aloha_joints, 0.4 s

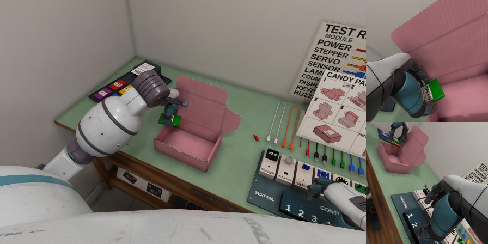R joints 62 55 -51 127 56 -53 8, 599 -90 965, 17 13 -98, 58 79 21, 60, tips 21 18 153, 30 98 155, 5 98 154. L joints 25 43 8 125 23 -97 42, 587 470 950, 0 0 -100, -86 -51 0, 49, tips 21 -23 153, 30 -92 155, 6 -92 154. Torso joints 491. Base. Camera 167 28 1558, 51 46 -72, 68 -74 1
[0.428, 0.743, 0.144, 2.179, 0.410, -1.691, 0.726, 0.41, 0.021, -0.023, 0.153, 0.030, -0.092, 0.155, 0.006, -0.092, 0.154, 1.079, 0.953, -0.892, 2.216, 0.983, -0.934, 0.143, 0.50, 0.021, 0.018, 0.153, 0.030, 0.098, 0.155, 0.005, 0.098, 0.154, 0.491, 0.000, 0.000, 0.000]

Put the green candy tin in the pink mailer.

[0.441, 0.722, 0.041, 2.192, 0.467, -1.584, 0.609, 0.29, 0.022, -0.039, 0.150, 0.030, -0.083, 0.152, 0.006, -0.087, 0.153, 1.080, 0.952, -0.892, 2.216, 0.983, -0.934, 0.144, 0.51, 0.021, 0.017, 0.153, 0.030, 0.098, 0.155, 0.005, 0.098, 0.154, 0.491, 0.000, 0.000, 0.000]
